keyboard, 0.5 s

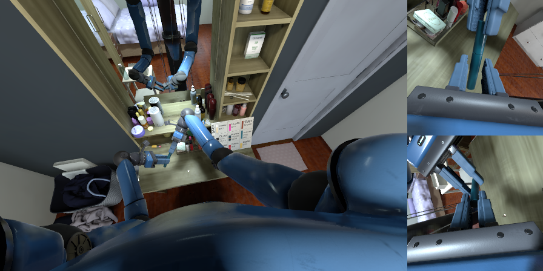R -182 709 347, -43 64 -63, -3 69 72, 16. L -216 744 304, 77 60 23, 53 -39 -75, 27. Base. Camera 893, 0 85 53, 100 0 0

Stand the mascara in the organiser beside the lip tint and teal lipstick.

R> d9 r1 w3 i6 q4 j2 x16 L> a18 r12 s9 i1 e1 j1
